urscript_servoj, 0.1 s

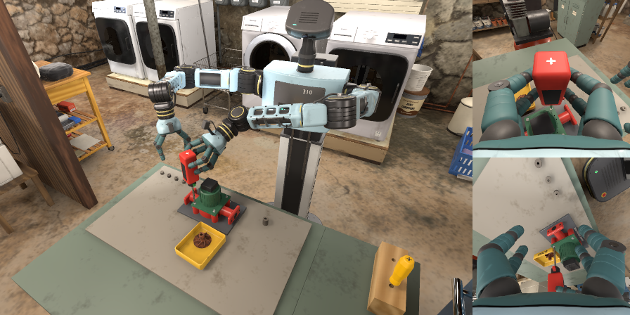R joints 97 74 -85 100 -81 90 66, 481 -347 192, 13 17 -98, -78 63 0, 80, tips 19 -48 131, 19 48 131, -19 48 131, -19 -48 132. L joints 105 -7 -104 81 -140 54 -4, 565 -211 240, 79 -43 -44, -48 -88 -1, 35, tips 20 25 130, 19 -26 131, -19 -25 131, -19 26 131. Torso joints 726. Base. Camera 1096 223 766, -71 -36 -60, -44 90 -2
servoj([1.6883, 1.2875, -1.4863, 1.7437, -1.4113, 1.5661, 1.1490]) # right
rq_move(73) # right
set_thumb([0.019, -0.048, 0.131]) # right
set_index([0.019, 0.048, 0.131]) # right
set_middle([-0.019, 0.048, 0.131]) # right
set_ring([-0.019, -0.048, 0.132]) # right
servoj([1.8263, -0.1153, -1.8140, 1.4142, -2.4362, 0.9385, -0.0651]) # left
rq_move(176) # left
set_thumb([0.020, 0.025, 0.130]) # left
set_index([0.019, -0.026, 0.131]) # left
set_middle([-0.019, -0.025, 0.131]) # left
set_ring([-0.019, 0.026, 0.131]) # left
set_torso([0.726])
set_base([0.000, 0.000, 0.0000])

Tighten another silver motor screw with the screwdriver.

servoj([1.6885, 1.2857, -1.4861, 1.7398, -1.4107, 1.5672, 1.1472]) # right
set_middle([-0.019, 0.049, 0.131]) # right
servoj([1.8255, -0.1532, -1.8097, 1.3818, -2.4222, 0.9905, -0.0421]) # left
rq_move(210) # left
set_thumb([0.019, -0.007, 0.116]) # left
set_index([0.018, 0.019, 0.103]) # left
set_middle([-0.020, 0.020, 0.104]) # left
set_ring([-0.020, -0.020, 0.104]) # left
